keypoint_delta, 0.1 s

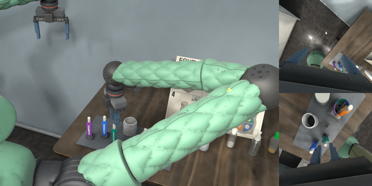R -54 769 928, 0 100 0, 45 0 -89, 26. L -340 566 1220, 0 100 0, 100 0 6, 110. Camera 1661, 3 57 82, 100 -5 0

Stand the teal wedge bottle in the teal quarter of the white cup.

R500504501501499500500499500 L499500501500501499500501499
